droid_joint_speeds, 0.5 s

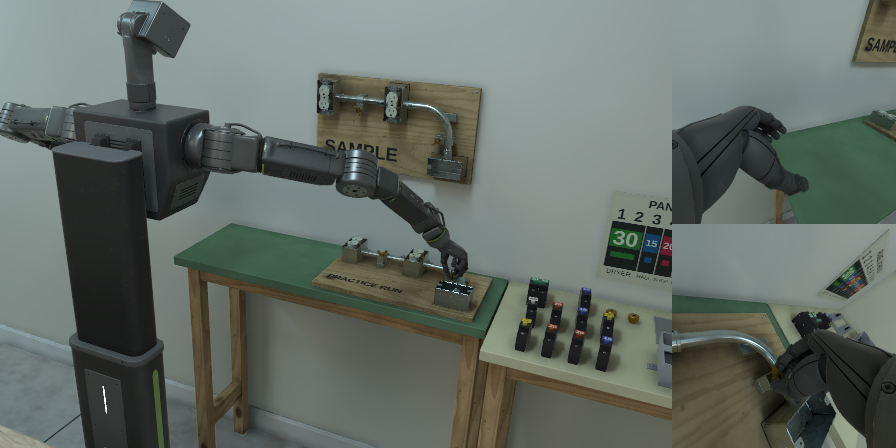R joints 75 65 -119 51 68 -32 75, 492 -669 951, 0 -1 -100, 50 -86 1, 6, tips 13 29 105, 20 47 105, 5 48 105, -8 36 47, -17 34 44. L joints 63 84 -98 123 10 -2 111, 432 217 1068, 7 -71 -70, -99 3 -14, 64, tips 13 -1 104, 18 -78 105, 3 -77 105, -11 -78 102, -23 -79 90. Torso joints 883. Base. Camera -1104 -1005 1717, 85 37 -36, 41 -91 3

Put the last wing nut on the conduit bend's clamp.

[0.00, 0.00, 0.00, 0.00, 0.00, 0.00, 0.00, 0.80, -0.004, -0.035, 0.008, 0.003, 0.026, 0.005, 0.000, 0.028, 0.007, 0.000, 0.000, 0.000, -0.001, -0.002, 0.002, 0.00, 0.00, 0.00, 0.00, 0.00, 0.00, 0.00, 0.20, 0.000, 0.000, 0.000, 0.000, 0.000, 0.000, 0.000, 0.000, 0.000, 0.000, 0.000, 0.000, 0.000, 0.000, 0.000, 0.000, 0.000, 0.000, 0.000]
